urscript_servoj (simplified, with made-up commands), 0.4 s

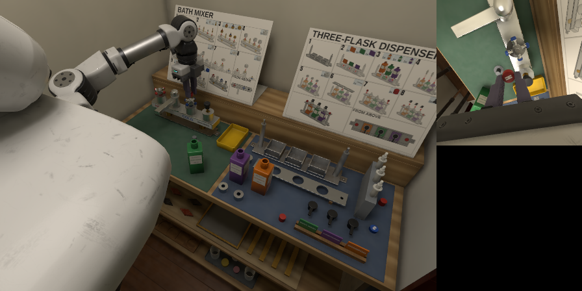R joints -56 105 79 87 75 101 71, 774 100 188, 0 -1 -100, 97 -26 0, 21. Torso joints 605. Camera 97 -315 676, 66 30 -69, 40 -91 -1
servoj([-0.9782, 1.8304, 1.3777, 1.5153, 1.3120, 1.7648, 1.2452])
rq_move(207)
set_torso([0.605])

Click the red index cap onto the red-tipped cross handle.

servoj([-0.9961, 1.8141, 1.4095, 1.2340, 1.3892, 1.7878, 1.6316])
rq_move(232)
